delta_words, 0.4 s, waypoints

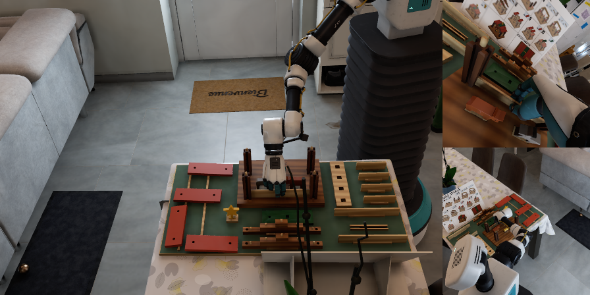R 97 1188 1099, 1 100 -2, -5 -2 -100, 2, tips 16 37 124, 23 54 125, 6 54 125, -10 43 56, -22 41 51. Base. Camera 1254, -6 66 75, 100 9 0

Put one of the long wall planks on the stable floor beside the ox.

R right 0 tipaway 0 open 12t500495500i500505500m500506500r500500500l500500500 B500500500
